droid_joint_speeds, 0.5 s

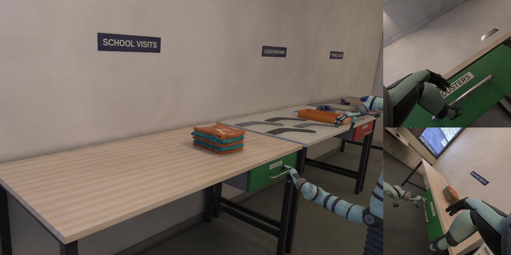R joints 80 96 -44 138 100 -46 37, 466 -148 963, 20 24 -95, 63 71 31, 70, tips 12 -2 105, 18 81 106, 4 80 105. L joints 22 3 -4 91 -22 12 25, 628 131 715, 87 -29 -40, -42 1 -91, 47, tips 13 -10 104, 18 -69 105, 3 -70 105. Torso joints 115. Base. Camera -149 1637 1336, 68 -69 -24, -70 -71 5

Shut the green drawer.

[0.00, 0.00, 0.00, 0.00, 0.00, 0.00, 0.00, 0.14, 0.000, 0.000, 0.000, 0.000, 0.000, 0.000, 0.000, 0.000, 0.000, -0.40, 0.22, -0.17, 0.72, 0.18, -0.46, 0.22, 0.14, 0.000, 0.011, 0.000, 0.000, -0.012, 0.000, 0.000, -0.013, 0.000, 0.000, 0.000, 0.000, 0.000]
